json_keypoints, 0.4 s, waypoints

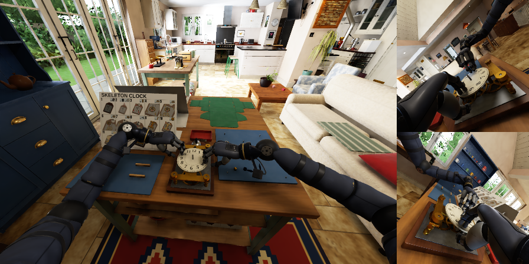R 505 -19 82, 13 49 -87, 21 84 50, 19, tips 15 31 123, 23 65 125, 6 65 125, -10 40 65, -21 39 59. L 547 126 82, 4 -50 -87, -7 86 -50, 29, tips 15 -25 124, 24 -68 125, 6 -69 125, -10 -41 66, -22 -39 60. Base. Camera 137 6 513, 80 5 -60, 6 -100 0
{"right": {"points": [489.7, -77.0, 185.9, 500.7, -35.2, 72.2, 508.9, -2.3, 91.9], "thumb": [15.3, 30.8, 123.1], "index": [23.4, 65.0, 124.7], "middle": [5.9, 64.8, 124.5], "ring": [-10.0, 40.1, 65.2], "little": [-21.1, 39.2, 58.8]}, "left": {"points": [542.9, 185.6, 186.6, 545.4, 147.3, 70.3, 549.0, 105.0, 94.6], "thumb": [14.8, -24.7, 124.5], "index": [23.6, -68.5, 125.3], "middle": [5.9, -68.8, 125.4], "ring": [-9.8, -40.6, 66.4], "little": [-21.6, -38.9, 59.6]}, "base": [0.0, 0.0, 0.000]}

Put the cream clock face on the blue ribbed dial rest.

{"right": {"points": [490.4, -74.3, 185.2, 500.8, -35.4, 69.8, 510.4, 3.1, 92.8], "thumb": [14.7, 26.2, 124.3], "index": [23.4, 67.1, 125.7], "middle": [6.0, 67.3, 125.6], "ring": [-9.9, 40.2, 66.0], "little": [-21.4, 39.2, 59.6]}, "left": {"points": [542.0, 182.7, 186.5, 544.7, 144.4, 70.2, 548.3, 102.1, 94.5], "thumb": [15.0, -24.6, 124.5], "index": [23.6, -68.3, 125.3], "middle": [5.9, -68.9, 125.4], "ring": [-9.8, -40.6, 66.5], "little": [-21.4, -38.9, 59.5]}}
